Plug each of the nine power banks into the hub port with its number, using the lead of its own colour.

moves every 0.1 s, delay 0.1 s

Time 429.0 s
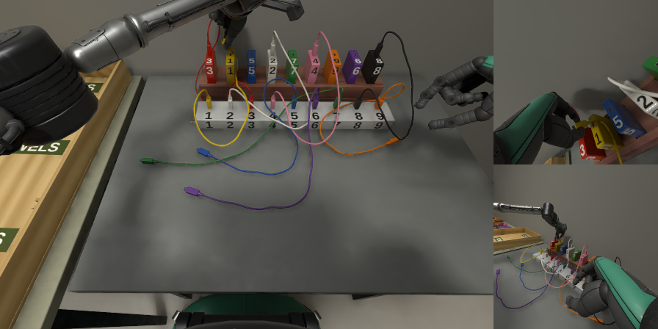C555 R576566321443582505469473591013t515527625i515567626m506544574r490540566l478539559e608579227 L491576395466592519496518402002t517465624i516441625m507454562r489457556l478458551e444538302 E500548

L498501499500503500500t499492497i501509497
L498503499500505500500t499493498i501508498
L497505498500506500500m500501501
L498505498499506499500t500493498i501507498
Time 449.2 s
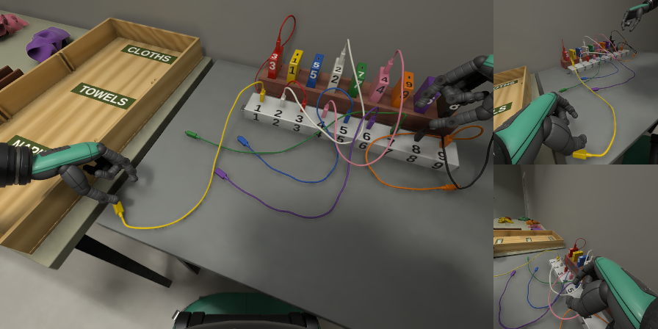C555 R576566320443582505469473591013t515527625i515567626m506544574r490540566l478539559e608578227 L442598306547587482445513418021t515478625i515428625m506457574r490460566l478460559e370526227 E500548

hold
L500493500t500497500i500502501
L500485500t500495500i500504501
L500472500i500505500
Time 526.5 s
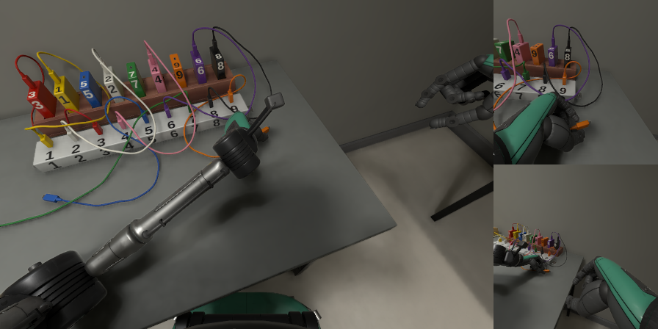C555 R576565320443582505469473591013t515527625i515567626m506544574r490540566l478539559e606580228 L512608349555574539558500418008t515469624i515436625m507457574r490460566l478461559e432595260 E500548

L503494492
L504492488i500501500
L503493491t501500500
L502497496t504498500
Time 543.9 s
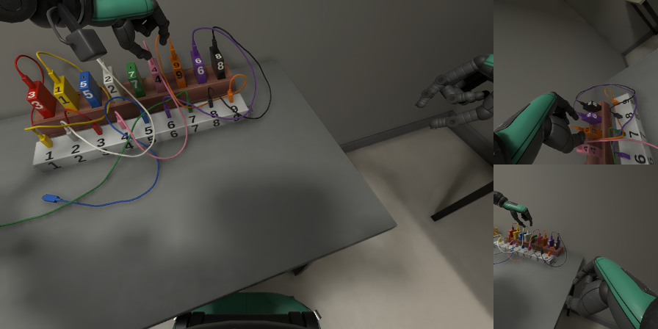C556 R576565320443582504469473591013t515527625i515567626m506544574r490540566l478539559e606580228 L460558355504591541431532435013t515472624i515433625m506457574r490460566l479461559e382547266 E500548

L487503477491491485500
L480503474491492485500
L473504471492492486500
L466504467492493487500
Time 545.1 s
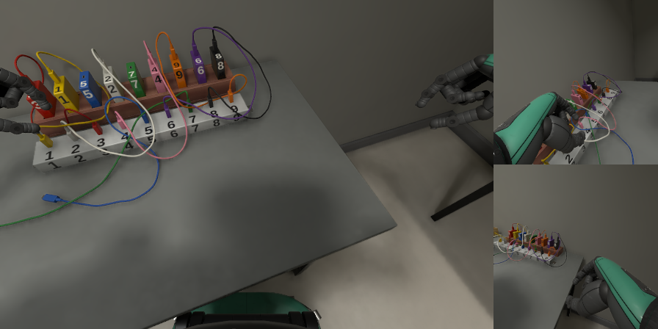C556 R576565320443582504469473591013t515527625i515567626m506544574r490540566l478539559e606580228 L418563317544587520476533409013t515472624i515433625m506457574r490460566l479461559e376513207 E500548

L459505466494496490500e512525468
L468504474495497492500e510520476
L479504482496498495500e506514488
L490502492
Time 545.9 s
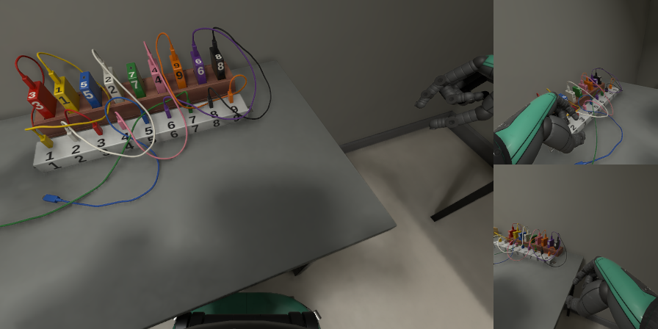C555 R576566321443582504469473591013t515527625i515567626m506544574r490540566l478539559e606580228 L401565304555582516486528405013t515472624i515433625m506456574r490460566l479461559e382522191 E500548

hold
hold
B500502503
B498510513
B495521527
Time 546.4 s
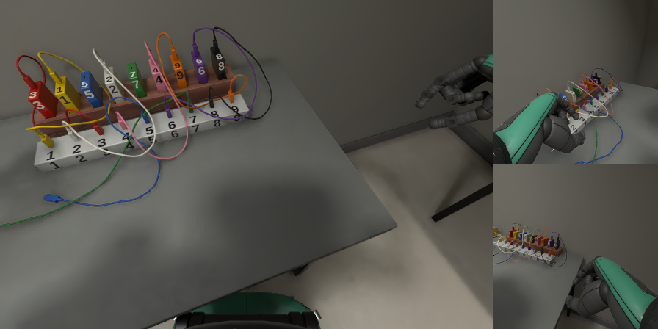C555 R576566320442582504469473591013t515527625i515567626m506544574r490540566l478539559e605580228 L401565304555582516486528405013t515472624i515433625m506456574r490460566l479461559e380522191 E500548

B493532541
B491540551
B489545558
B488547561
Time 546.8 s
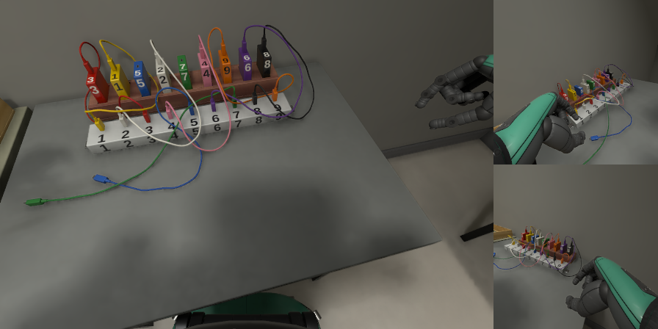C556 R576566320442582504469473591013t515527625i515567626m506544574r490540566l478539559e609580226 L401565304555582516486528405013t515472624i515433625m506456574r490460566l479461559e384522194 E500548

B488546561
B489543557
B491536548
B494528536
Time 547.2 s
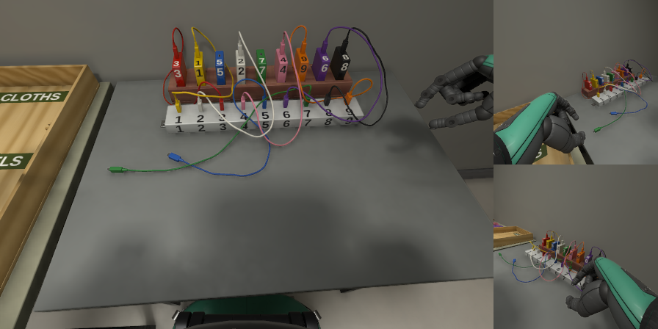C555 R576565321443582504468473591013t515527625i515567626m506544574r490540566l478539559e607580228 L401565304556582516486528405013t515472624i515433625m506456574r490460566l479461559e382522191 E500548

B496517523
hold
hold
hold
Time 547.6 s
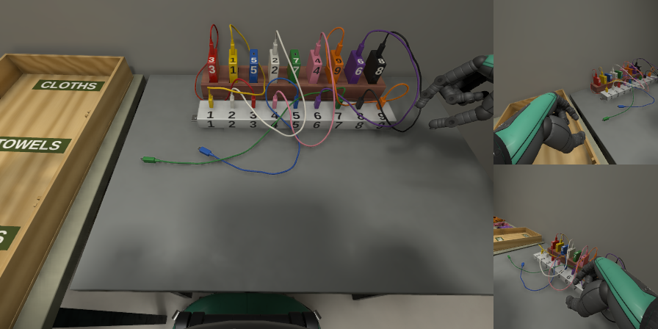C555 R576565321443582504468473591013t515527625i515567626m506544574r490540566l478539559e607580228 L401565304556582516486528405013t515472624i515433625m506456574r490460566l479461559e382523191 E500548

hold
hold
hold
hold
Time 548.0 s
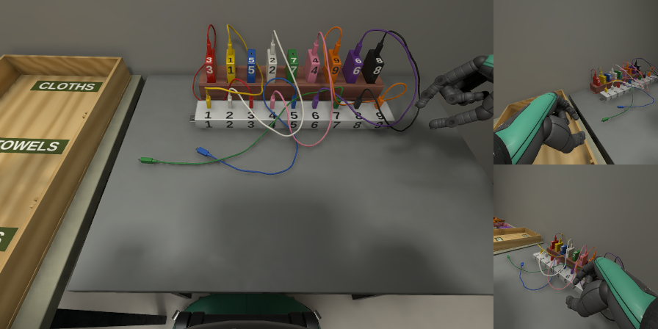C555 R576565321443582504468473591013t515527625i515567626m506544574r490540566l478539559e607580228 L401565304555582516486528405013t515472624i515433625m506456574r490460566l479461559e382522191 E500548

hold
hold
hold
R492501500t500502500i500498500
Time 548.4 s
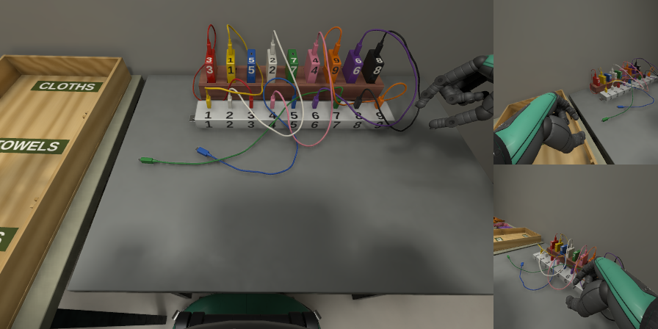C555 R576566321443582504469473591013t515527625i515567626m506544574r490540566l478539559e606580228 L401565304555582516486528405013t515472624i515433625m506456574r490460566l479461559e381522191 E500548

R482502501499501500500t500504499i500496499
R468505501498503501500t501513496i501487496m500500498r500500499l501500499
R456507502497504502500t500503499i500497499m499500500r500500501l500500501
R448508502497505502500t501509498i501492498m500500498r500500499l500500499
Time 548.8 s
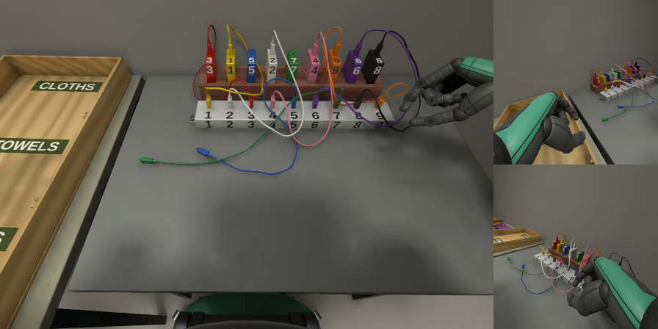C555 R567567321442581504471474592001t515535623i516558623m506544573r490540565l479539559e605581228 L401565304555582516486528405013t515472624i515433625m506456574r490460566l479461559e381522191 E500548

R446508502497505501500t501514495i502487495m500500497r500500497l500500497
R446508502497505501500t502518493i503483493l501500497
R446508503497505502500t499490503i498510503m500500502r500500502l500500502
R446509503497505502500m500500502r500500502l500500502e487509517
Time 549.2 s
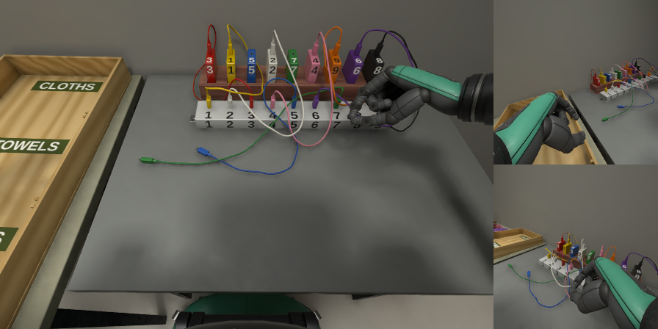C555 R545571323441581504478479595000t516542621i517552622m506544571r490540563l479539556e603583230 L401565304555582516486528405013t515472624i515433625m506456574r490460566l479461559e382522191 E500548

R446509502497505502500m500500502e482512521
R446508502497505502500m500500502r500500501l500500501e478513523
R446508503497505502500e474514524
R446508503497504502500m500500501e468514524
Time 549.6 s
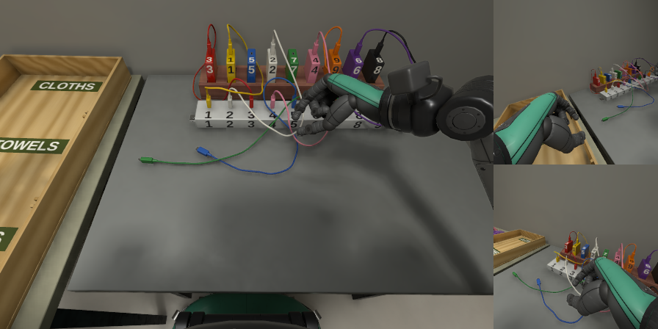C555 R522574324439579504485483597007t515531624i515563625m506544574r490540566l478539559e597587238 L401565304555582516486528405013t515472624i515433625m506456574r490460566l479461559e382522191 E500548

R446508502497504501500
R446508502497505501500
R447508502497505502500
R447509503497505502500
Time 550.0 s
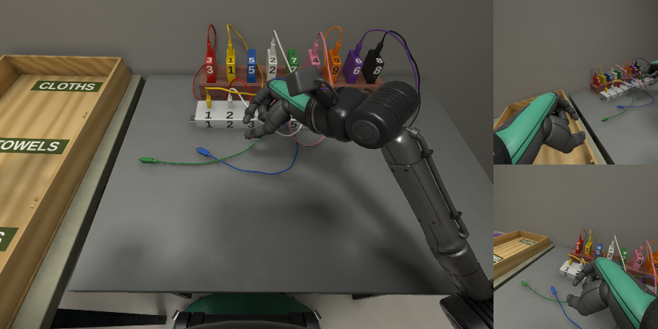C555 R497578326437577504492488599008t515531624i515563625m506544575r490540566l478539560e579594250 L401565304555582516486528405013t515472624i515433625m506456574r490460566l479461559e382522191 E500548

R446509503497505501500
R446508502497505501500e463501518
R446508502497505502500e475493526
R447510503497505502500e482487532
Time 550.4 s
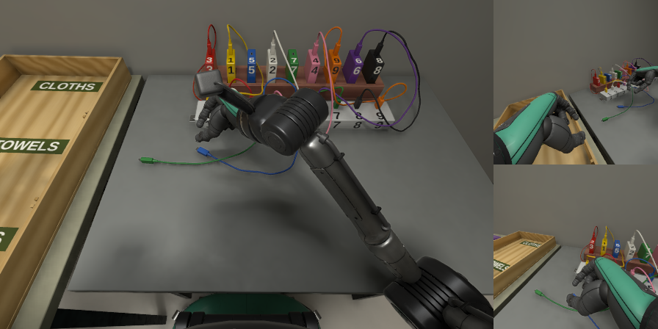C555 R477581327436577505498492600008t515531624i515563625m506544575r490540566l478539560e566596255 L401565304555582516486528405013t515472624i515433625m506456574r490460566l479461559e382522191 E500548

R449512503497504502500e483484533
R452519503497504502500e480487524
R457528502496505501500e474495509
R465537501497504501500e476503496
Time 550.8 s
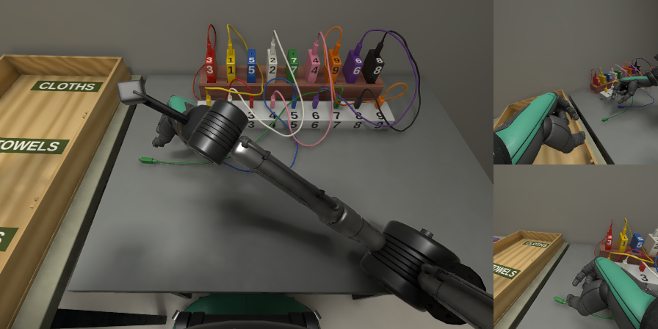C555 R455588329434575506504496600008t515531624i515563625m506544575r490540566l478539560e558590268 L401565304555582516486528405013t515472624i515433625m506456574r490460566l479461559e382522191 E500548

R474541501498503502500e482506490
R486535501498503501500
R494524501
R499513501
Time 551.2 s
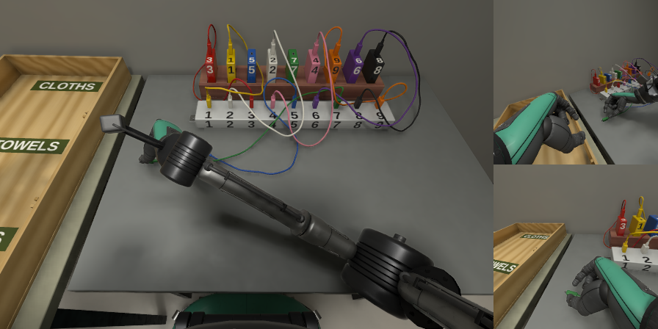C555 R446602329434575506509500600008t515531624i515563625m506544575r490540566l478539560e550592265 L401565304555582516486528405013t515472624i515433625m506456574r490460566l479461559e382522191 E500548

hold
R501501500500500501500
hold
hold
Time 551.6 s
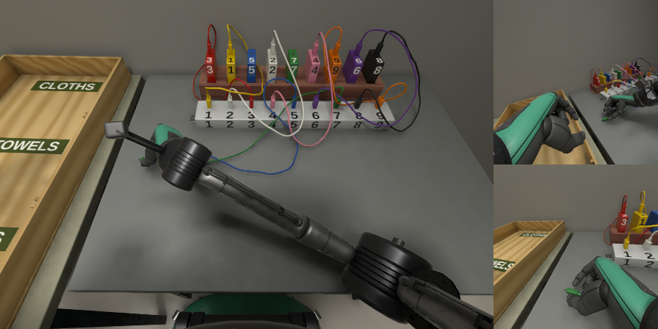C555 R445604329433574506509500600008t515531624i515563625m506544575r490540566l478539560e550592264 L401565304555582516486528405013t515472624i515433625m506456574r490460566l479461559e382522191 E500548

hold
R502503502
R503506503
R503509502500501499500
R501509501
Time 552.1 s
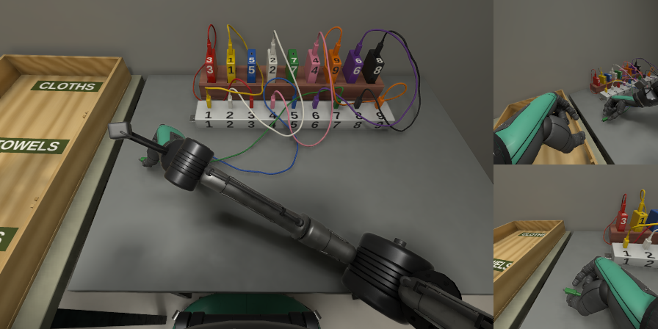C555 R446606330433574506509500600008t515531624i515563625m506544575r490540566l478539560e550592264 L401565304555582516486528405013t515472624i515433625m506456574r490460566l479461559e382522191 E500548

R500508500
R500507500
hold
hold
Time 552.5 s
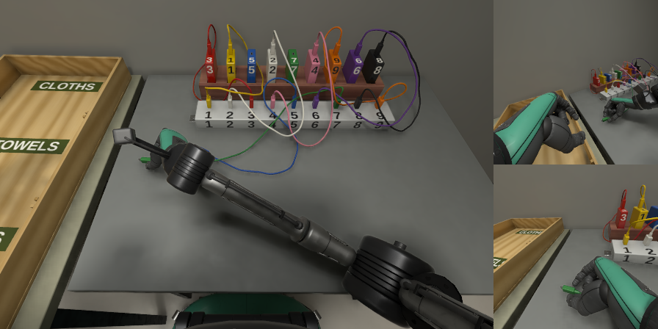C555 R446609331434575507510500600007t515531624i515563625m506544575r490540566l478539560e550593263 L401565304555582516486528405013t515472624i515433625m506456574r490460566l479461559e382522191 E500548

hold
Rt499503500i500498500
Rt499505500i500496500
hold
Rt499505500i501496501
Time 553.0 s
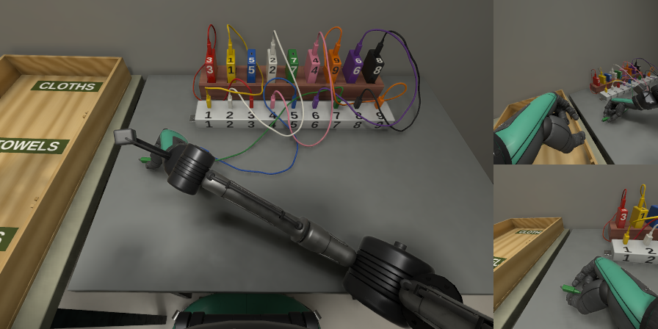C555 R446609331434575507510500600003t516534625i516560625m506544575r490540566l478539560e550593263 L401565304555582516486528405013t515472624i515433625m506456574r490460566l479461559e382522191 E500548

R500501500t499505499i501496500
Rt499505500i501495500
Rt499503499i500496499
Rt499507498i501493498m500500498r500501499l501500499
Rt500511496i502489496m500500497r500500497l501500497
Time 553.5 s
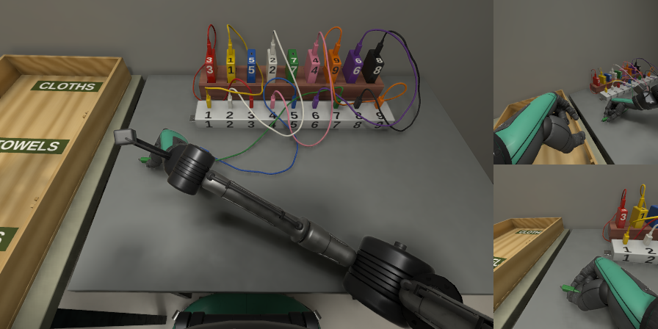C555 R446609331434575507510500600000t517536625i516558626m506544574r490540566l478539560e550593263 L401565304555582516486528405013t515472624i515433625m506456574r490460566l479461559e382522191 E500548

Ri502489496m500500497
Rt499512496i501488496m500500497r500500497l501500497
R500501500m500500497r500500497l501500498
R500500500m500500497l500500498
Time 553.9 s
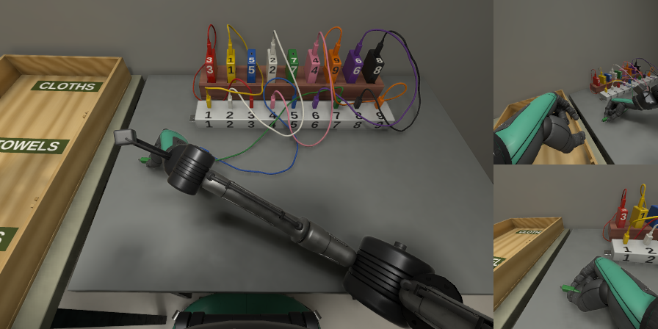C555 R446609331434575507510500600000t516537625i516557626m506544571r491540563l479539556e550593263 L401565304555582516486528405013t515472624i515433625m506456574r490460566l479461559e382522191 E500548

R500495500t500512496m500500497r499500497l500500498
R500488500
R500483500t501510497i502490497m500500497r500500497l500501498
R500484500t500507498i501493498m500500497r500501498e500496507
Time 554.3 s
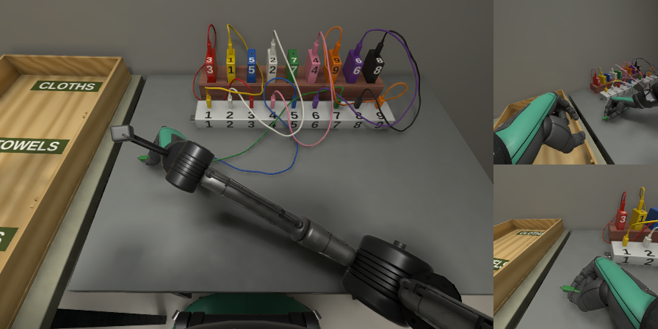C555 R446606330434575507510500600000t516537625i516557626m506544567r490540559l479539554e550593263 L401565304555582516486528405013t515472624i515433625m506456574r490460566l479461559e382522191 E500548

R500489500t500506498i501494498l500501499
Rm500500501r499502500l500501500
Rr500501501l500500501
hold
R500498500t501507498i501493498
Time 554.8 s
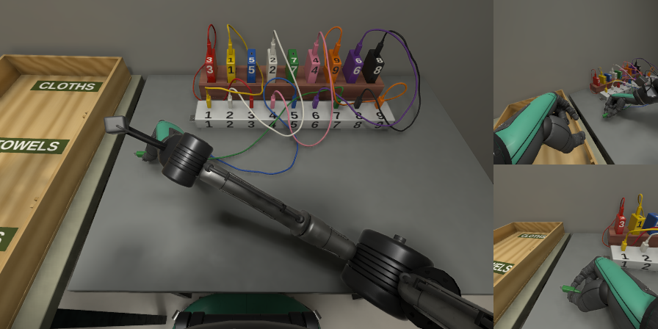C555 R446603330434575507510500600000t516537624i516557626m507544567r490541559l478540553e550592265 L401565304555582516486528405013t515472624i515433625m506456574r490460566l479461559e382522191 E500548

R501492500t501508498i501492497
R503483501501499500500m500500499r500501499l500501499
R511474504503496496500
R520470508507493493500m500500498
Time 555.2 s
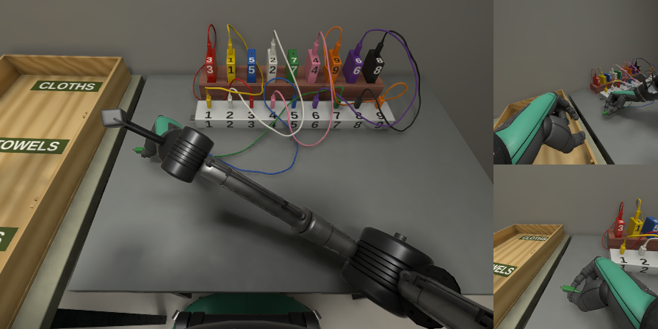C555 R447598331434575507509499600000t516537625i516557626m507544566r490542558l478541553e550591266 L401565304555582516486528405013t515472624i515433625m506456574r490460566l479461559e382522191 E500548

R526473510509490491500t501509497i502491497
R530480511510489489500i501492498r499500499
R531484511511488489500e531485517
R531485511511489489500t500508498e532483515
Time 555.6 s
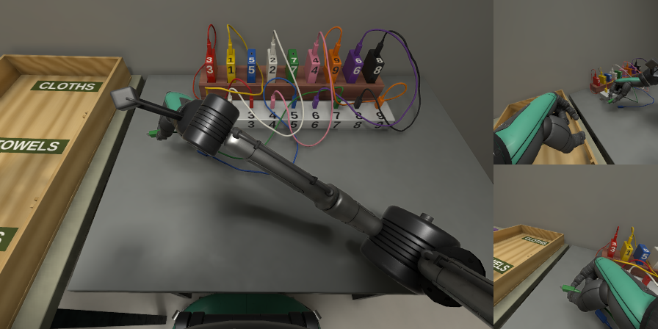C555 R460588335446584509491484598000t516537624i516558626m507544565r490542558l478541553e561585274 L401565304555582516486528405013t515472624i515433625m506456574r490460566l479461559e382522191 E500548

R531485511510489489500
R531485511510489489500
R531486511510488489500
R531485511511488489500
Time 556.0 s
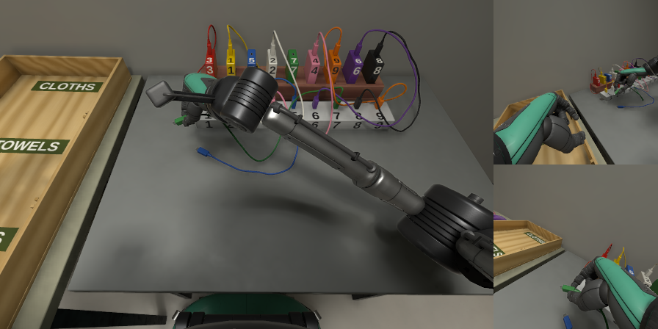C555 R474582340458590514473473592000t516537625i516558626m507544565r489542557l478541552e574578278 L401565304555582516486528405013t515472624i515433625m506456574r490460566l479461559e382522191 E500548

R531485511511489489500
R531485511510489489500
R531485510510489489500
R531485511511489489500
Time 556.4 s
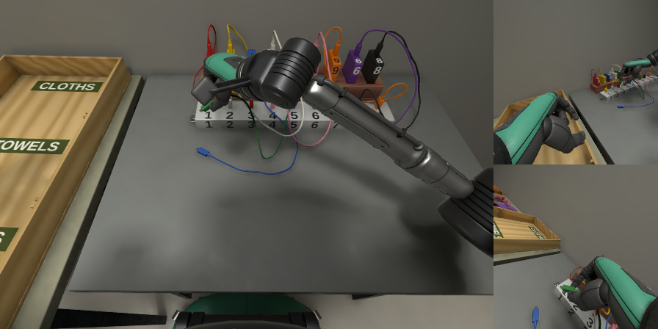C555 R485577344469593521456466583000t516537625i516558626m507544565r489542557l478541552e583573279 L401565304555582516486528405013t515472624i515433625m506456574r490460566l479461559e382522191 E500548

R531486511511489489500
R531486510510489489500
R531486510510489489500
R531486511510488489500
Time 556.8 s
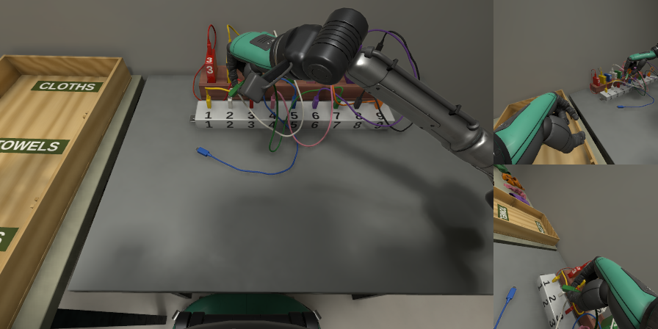C555 R499571348480593532438463569000t516537625i516558626m507544565r489542557l478541552e594565278 L401565304555582516486528405013t515472624i515433625m506456574r490460566l479461559e382522191 E500548

R530487513510488489500e522478495
R529488515511489489500e519479495
R527489518511489489500
R526490521511489489500
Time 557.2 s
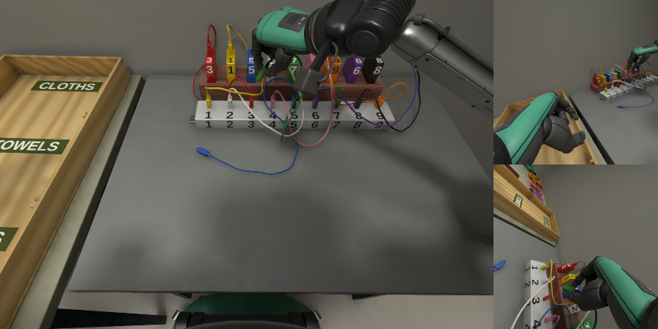C555 R511565354489589544422465552000t516537625i516558626m507544565r489542557l478541552e602556276 L401565304555582516486528405013t515472624i515433625m506456574r490460566l479461559e382522191 E500548

R524491525510489489500
R522493528510489489500t501508497i502490496
R520495533511489489500t501510497i502488496m500501499r500501499l501500499
R517496537511489489500t501512496i502487495
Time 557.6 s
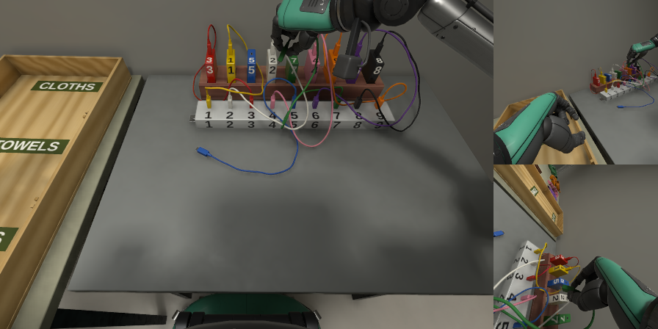C555 R522562365495584555410473534000t516537625i516557626m507544565r489542557l478541552e605551276 L401565304555582516486528405013t515472624i515433625m506456574r490460566l479461559e382522191 E500548

R515497540511488489500t501514495i502487495l500500499
R513498542511488489500t501515494i502485494m500500499
R513504543512489489500t502517494i503484494r500500499
R512511541511490489500
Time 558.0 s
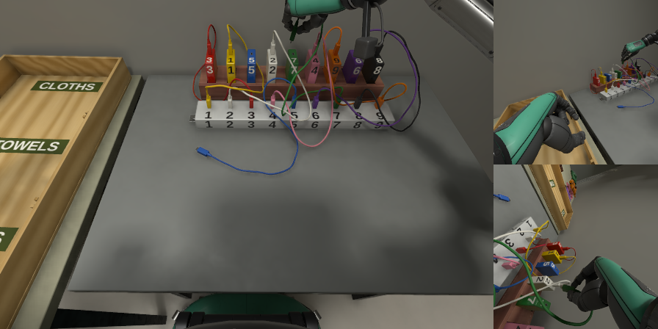C555 R529561384498574568402485513000t517537624i516557626m507545563r490543556l478541551e598548283 L401565304555582516486528405013t515472624i515433625m506456574r490460566l479461559e382522191 E500548

R510521531509492492500
R506529519506494494500t501516494i503483493
R503529508504497496500
R501521503t500511497i501487496
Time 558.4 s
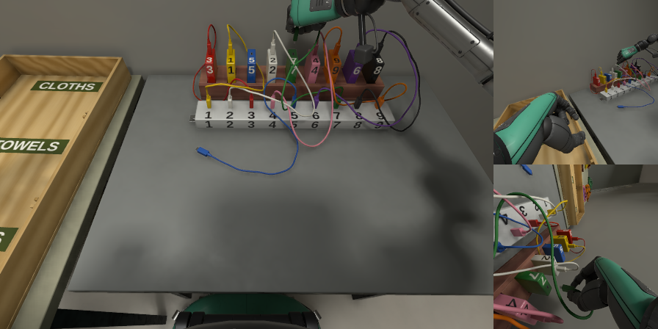C555 R532571394499568574400494504000t517538624i517557626m507545563r490543556l478541551e593552286 L401565304555582516486528405013t515472624i515433625m506456574r490460566l479461559e382522191 E500548

R500511500501499500500t500507498i500492497
R500504499
R501501499500500500500m500500501r500500501
Rl501500501
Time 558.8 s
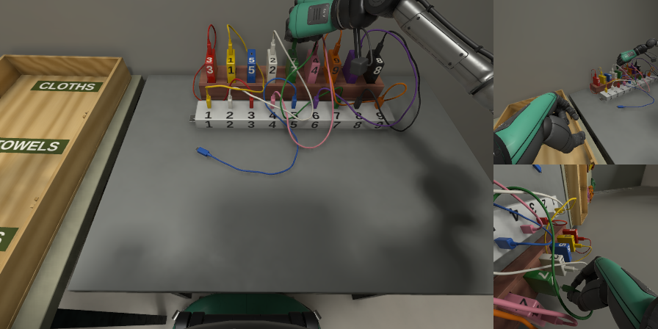C555 R532574394498567574400494503000t517537625i516557626m507545563r490543556l478541551e593553285 L401565304555582516486528405013t515472624i515433625m506456574r490460566l479461559e382522191 E500548

hold
R500499500
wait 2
R500502501500499498500
R500505501500498496500
